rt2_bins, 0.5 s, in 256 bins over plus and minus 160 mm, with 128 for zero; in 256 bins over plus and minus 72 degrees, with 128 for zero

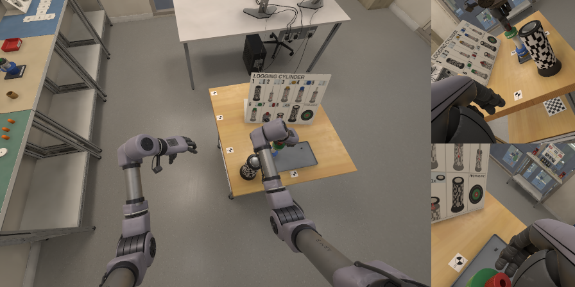R 494 -390 1063, -1 0 -100, 11 -99 0, 35, tips 15 22 124, 23 72 125, 5 71 126, -11 40 66, -27 38 59. L 496 80 1104, 0 0 -100, -31 95 0, 96, tips 15 12 123, 26 -105 124, 5 -106 125, -16 -106 122, -40 -102 103. Base. Head -11 66. Camera 219 -12 1802, 40 -8 -91, -20 -98 0

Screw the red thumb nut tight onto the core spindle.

0 127 129 128 128 128 230 163 128 128 128 128 128 128 128 128 128 128 128 128 128 128 128 128 128 128 128 128 128 0 128 128 128 128 128 128 128 128 128 128 128 128 128 128 128 128 128 128 128 128
